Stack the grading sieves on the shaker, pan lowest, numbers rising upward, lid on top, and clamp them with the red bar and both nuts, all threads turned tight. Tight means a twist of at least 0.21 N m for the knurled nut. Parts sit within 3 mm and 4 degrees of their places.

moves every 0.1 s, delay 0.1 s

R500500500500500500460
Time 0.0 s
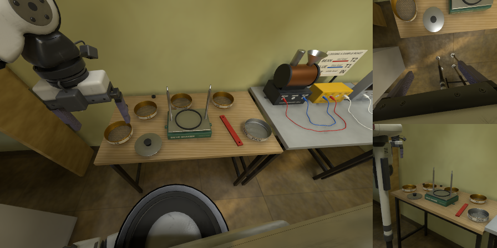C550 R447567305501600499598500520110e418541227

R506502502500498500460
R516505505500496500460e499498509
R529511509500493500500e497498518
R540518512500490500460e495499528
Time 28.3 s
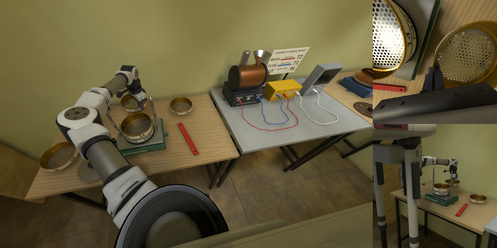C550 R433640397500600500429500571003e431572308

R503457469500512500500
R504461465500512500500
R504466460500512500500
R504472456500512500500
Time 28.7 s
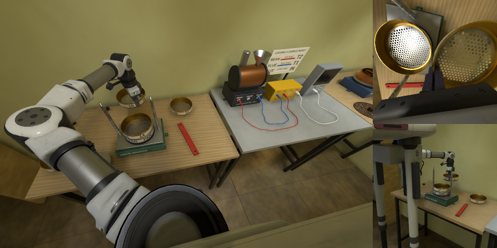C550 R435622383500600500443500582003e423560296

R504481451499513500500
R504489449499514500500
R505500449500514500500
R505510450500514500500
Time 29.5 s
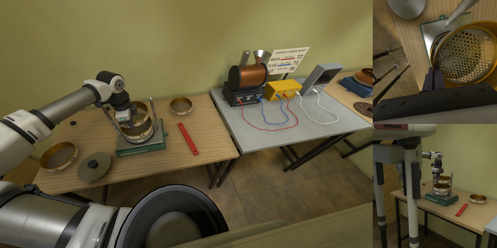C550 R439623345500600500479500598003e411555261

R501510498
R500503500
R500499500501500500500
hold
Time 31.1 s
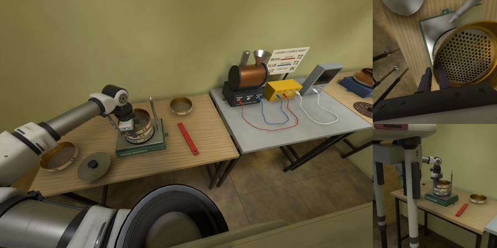C550 R439633343500600500480500598024e410561259

hold
hold
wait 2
R500490500
R500479500
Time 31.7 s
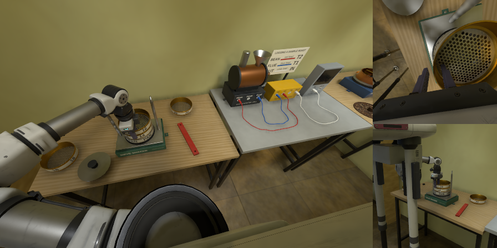C550 R439633343500600501480499598031e410561259

R499471499
R497469498
R488474494500498500500
R477483489499497500500
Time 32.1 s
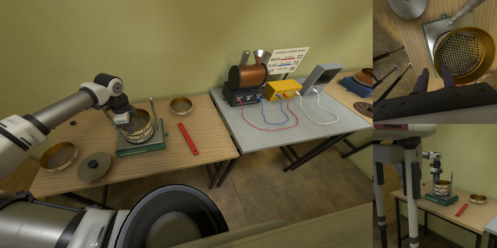C550 R438620343500600501480499598031e411555257

R465493482499495500500
R456502478500494500500
R453510478500493500500
R453515481500492500500
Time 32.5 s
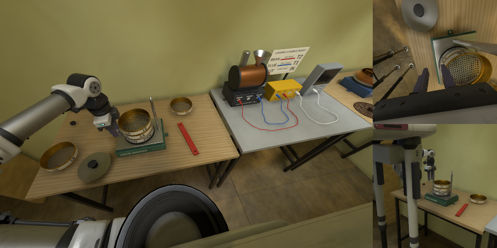C550 R423618335500600501472499596031e410554247

R452519486500491500500
R450522490500491500500
R450523492500491500500
R450523492500491501500
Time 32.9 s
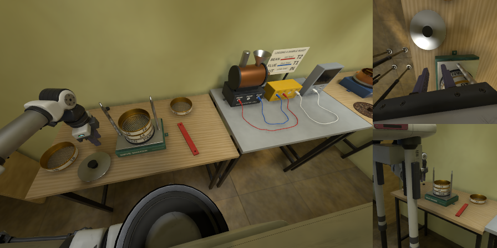C550 R402627329501600500460500592031e409560240

R451523491500492501500
R451523491500492501500
R451523491500492500500
R451523491500492500500
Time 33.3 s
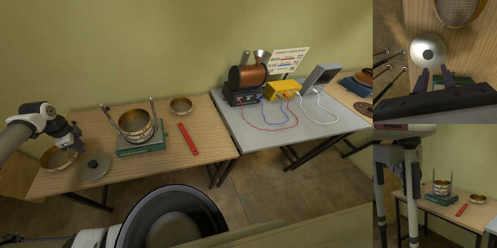C550 R381637325501600500449500586031e408566240

R451524490500492501500
R451524490500492501500
R452525490500493501500
R455524492500493501500
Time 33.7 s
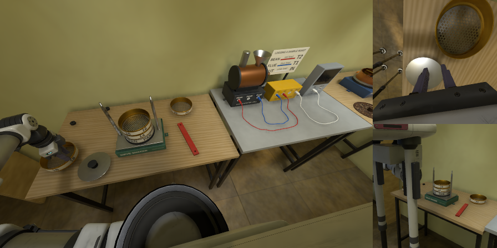C550 R360647320501600500439500579031e407574244

R466521494500494501500
R478516496
R489508498500499501500
hold
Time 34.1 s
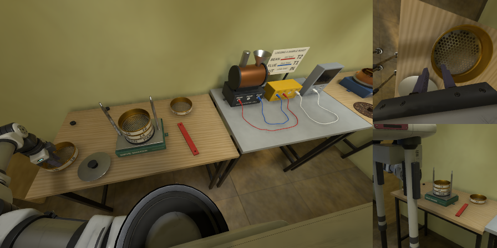C550 R347655317500600500434500575031e407581252

hold
hold
R502506498
R503513496
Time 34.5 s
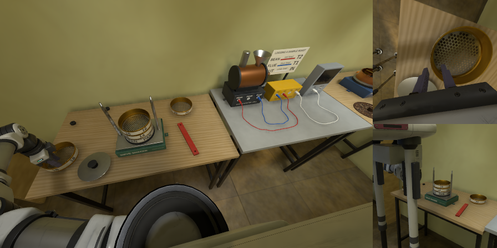C550 R347656317500600500434500575031e407581253

R503519496
R502521498
R501518499
R500512500
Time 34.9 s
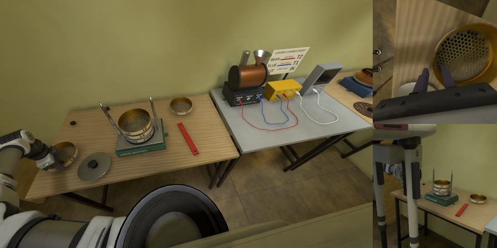C550 R348664316500600500434500575031e408584251

R500506500
hold
R500500500
R500500500500500500469
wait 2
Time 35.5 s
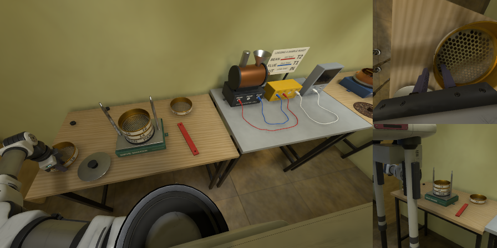C550 R348666316500600500434500575031e408586252

hold
hold
hold
hold
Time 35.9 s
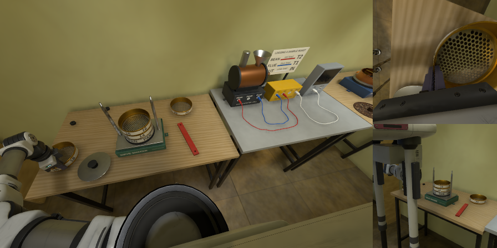C550 R348666316500600500434500575004e408586252

hold
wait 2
R501492500
R504482500
R515472500501501500500
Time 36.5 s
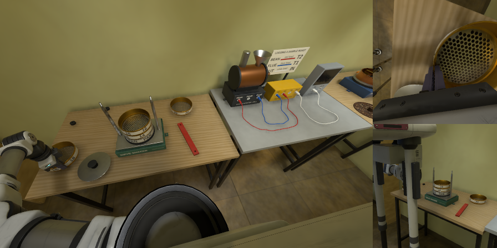C550 R349664316500600500434500575003e408586251

R527466499501503500500
R536463496500504500500
R541463496500505500500
R544464496500506500500
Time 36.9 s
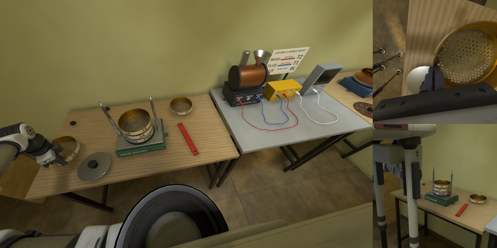C550 R358652315500600500437500577003e408577242

R546466495500507500500
R547467494501507499500
R548468494501507499500
R548470495500507500500
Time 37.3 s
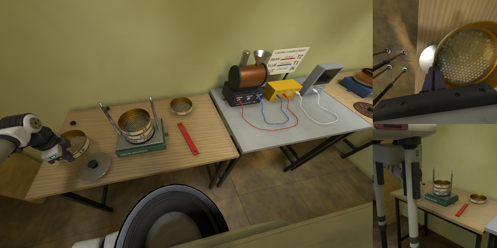C550 R380636313500600500445500584003e410566230

R549471496500508500500
R549472497500509500500
R550473498500509499500
R551474500500509499500
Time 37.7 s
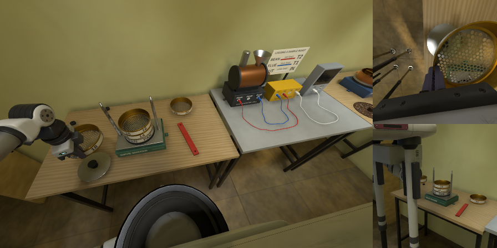C550 R398625311499600500454500589003e413557223

R551475504501510500500
R551477509501510500500
R550480516500510499500
R546484525500509499500
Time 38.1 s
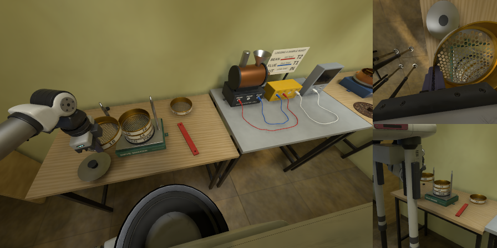C550 R422614314500600500469500595003e415550223

R541488535501508500500
R531494544501506500500
R521501549501504500500
R512509546
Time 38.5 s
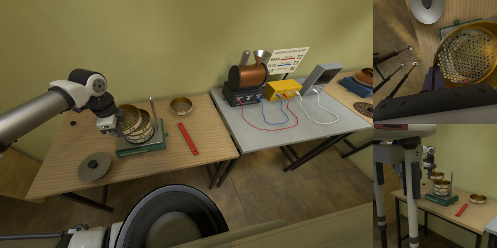C550 R437610330500600499479501598003e413546241

R505515538
R501518522
R499517509
R499510502
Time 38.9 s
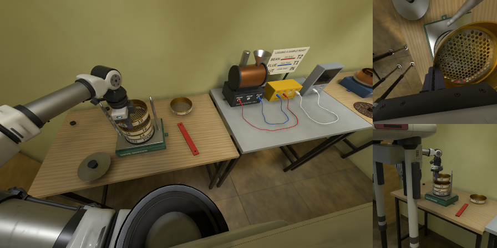C550 R439617343500600499480501598003e412549257

R500503500
hold
hold
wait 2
R499503500
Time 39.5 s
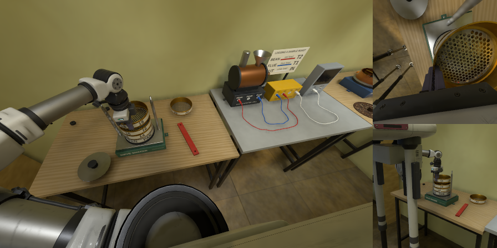C550 R439619343500600500480500598003e412551258

R499506500
R500508500
R500507500
R500507501
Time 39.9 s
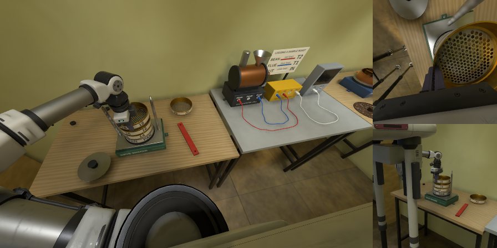C550 R439621343500600499480500598003e412552258

R500507501500500500527
R500505500
hold
hold
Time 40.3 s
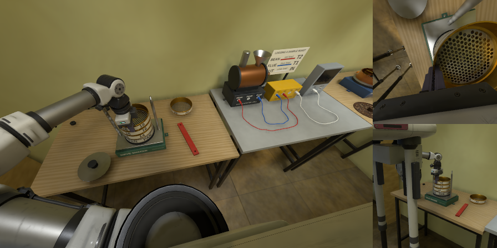C550 R439624343500600499480501598003e411553259

hold
hold
hold
hold
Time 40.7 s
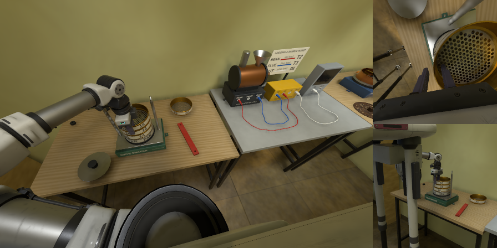C550 R439624343500600499480500598030e411553259

R500490500
R500480500
R501472500
R503469501
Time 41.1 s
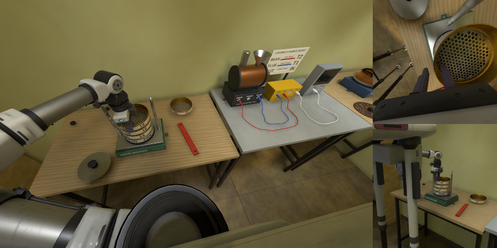C550 R439619343500600500480500598030e412551258

R513472503e503492504
R524478505500499500500e500504512
R537484507e502503520
R547489510500498500500
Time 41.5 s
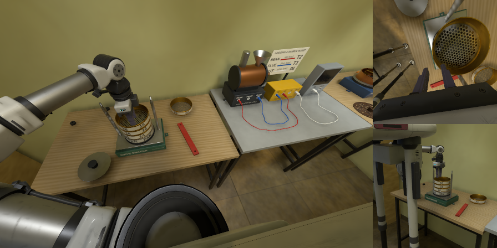C550 R446608345500600500479500598030e413549260

R551494514500497500500
R550497518500496500500e511500540
R546502523500494499500e511512545
R542508529500492499500e515511547
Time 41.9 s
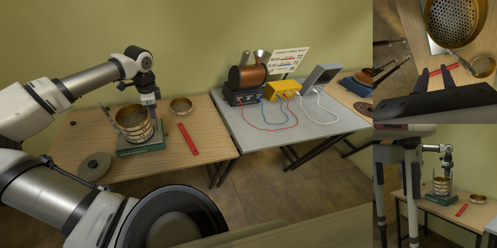C550 R467605351499600500474500597030e417547275

R537514535500490500500
R532519539501488500500
R526523541501487499500
R522525541501487499500
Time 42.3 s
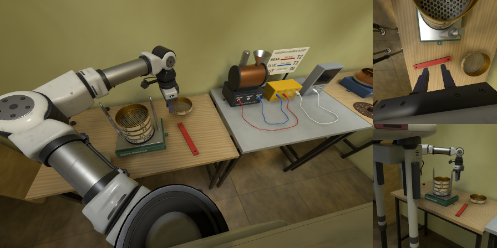C550 R483612366500600500459500591030e425551295

R521527541501487500500
R520529540500487500500
R518530541501487500500
R517531540501487500500
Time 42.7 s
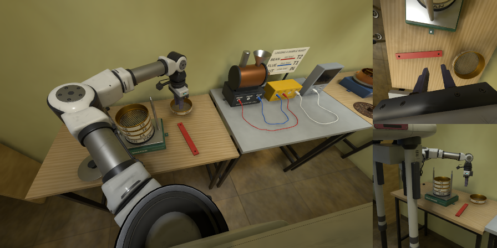C550 R492624384500600499443501582030e436557311

R517532540501488500500
R517533540501488500500
R517534539501488500500
R516534538501488500500
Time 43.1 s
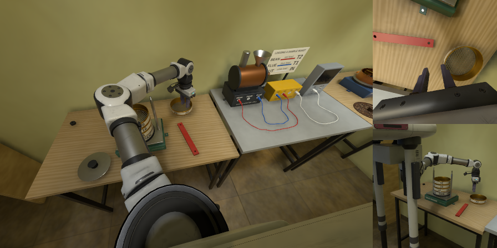C550 R499637401500600499429500570030e450566324

R516534537501489500500
R515534534501490500500
R511528526501492500500
R506520517501495500500
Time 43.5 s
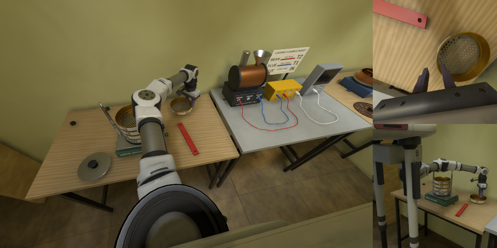C550 R507651415500600499418500558030e469577333

R501510509
R500504503
hold
hold
R498506499
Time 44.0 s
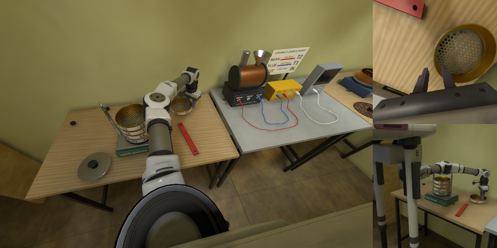C550 R508655418500600500417500555030e476581335

R498513498
R498520498
R499522499
R500518499
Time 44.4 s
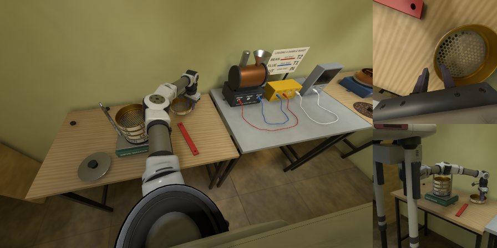C550 R507660418500600500417500555030e475583335

R500512500
R500506500
hold
R500500500
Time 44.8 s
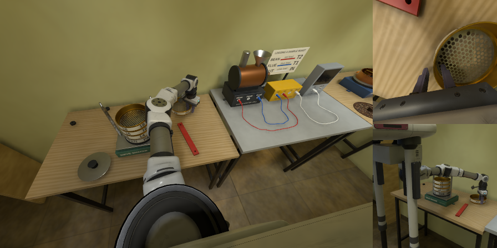C550 R507666417500600500417500555030e476587335

R500500500500500500470
hold
hold
hold
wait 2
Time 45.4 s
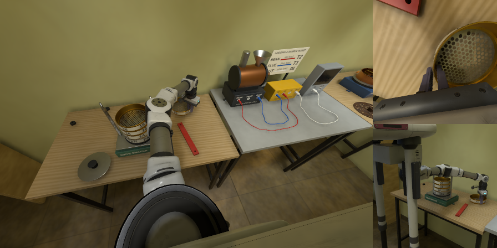C550 R507666417500600500417500555005e476587335

hold
hold
R500490500
R499478499
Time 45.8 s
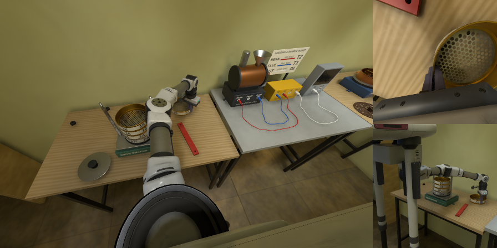C550 R507666417500600500417500556003e476587335

R495462494500502500500
R490453488500505500500
R483450482500508500500
R477454477500510501500
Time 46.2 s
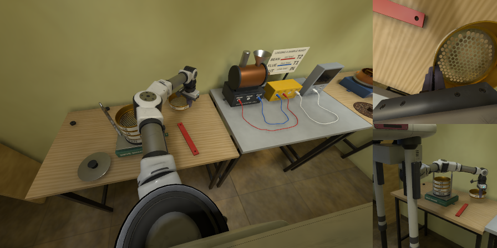C550 R504650414501600500420500560003e469578334

R471458476500511501500
R467460477500511500500
R463462478500510500500
R461463479500509501500
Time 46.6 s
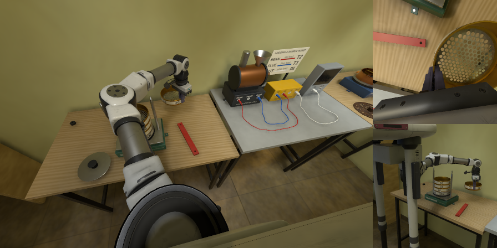C550 R494634405500600500429500570003e453567325

R460464480500509501500
R459465481500508501500
R458466480500508500500
R458468478500508500500
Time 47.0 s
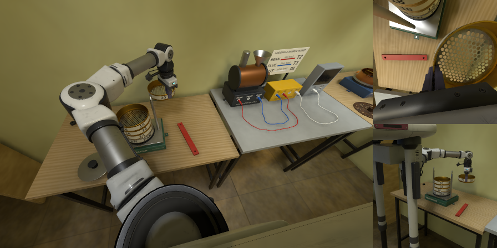C550 R475617395500600500440500580003e440558314

R459471475500508501500
R460474471500508501500
R462478466500509501500
R464482462500509500500
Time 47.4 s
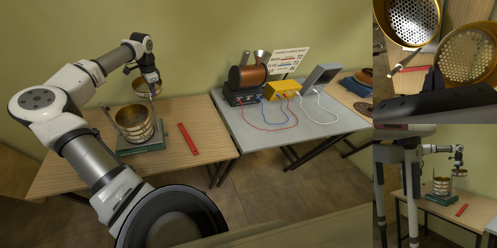C550 R457605384500600500450500587003e429552301

R468488457500510500500
R472494453500511501500
R477500450500511501500
R482506449500511500500
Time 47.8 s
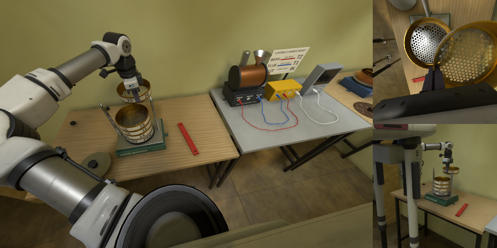C550 R444601365500600501464499593003e419549282

R487513451499511500500
R492516456499509500500
R496517471500506500500
R499516486
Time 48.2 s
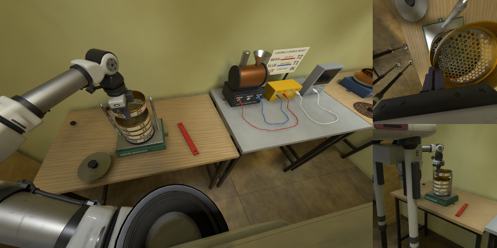C550 R439607345500600500478500598003e412552262

R500510496500501500500
R500504499
hold
R500499500501500500500
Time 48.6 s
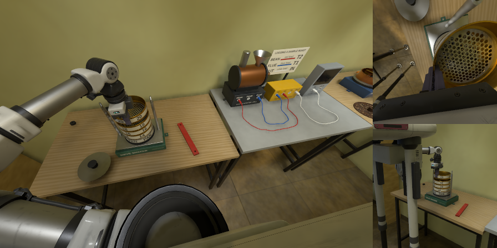C550 R439611343500600499480501598003e411554258

R500500500
R501503501
R501506501501500500500
R501507501
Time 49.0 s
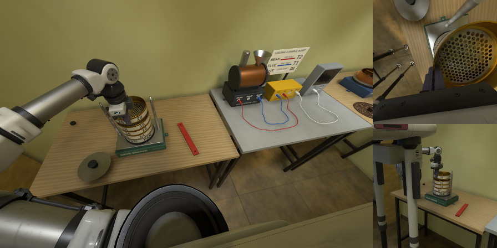C550 R439612343500600500480500598003e411554258

R500507500
R500507500501500500500
R500507500501500500527
hold
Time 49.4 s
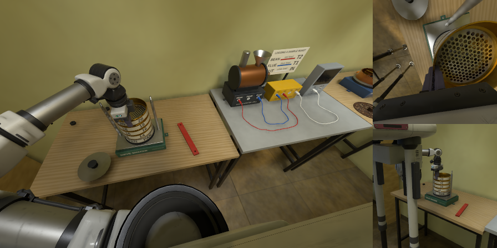C550 R439615343500600500480500598003e411556258

R500501500500500500500
hold
hold
hold
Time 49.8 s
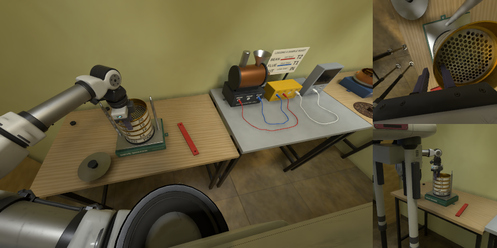C550 R439616343501600500480500598030e410557258

hold
hold
R500490500
R500480500
R499473499
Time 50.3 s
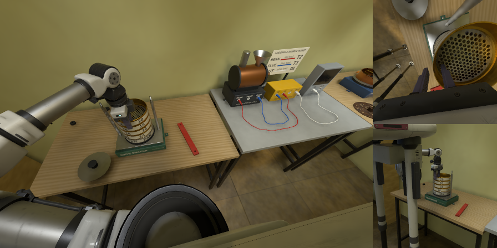C550 R440614343501600500480500598030e411556258

R496471498500501500536
R486474492500504500500
R476479486500508500500
R465489481500510500500
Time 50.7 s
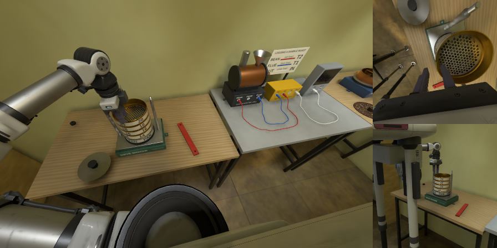C550 R436602341501600501484500599032e411551255

R460500479500511500500
R458514480500512501500
R458525482499513501500
R462533485499513501500
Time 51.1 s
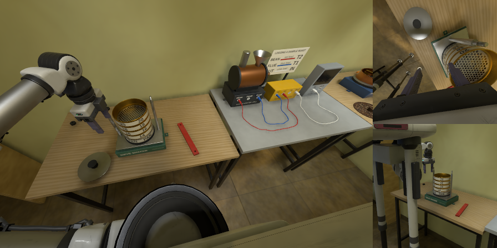C550 R419604332500600501501499600066e410555244

R465538487500512501500
R468540489500512501500
R469542490500512500500
R470543491500513500500
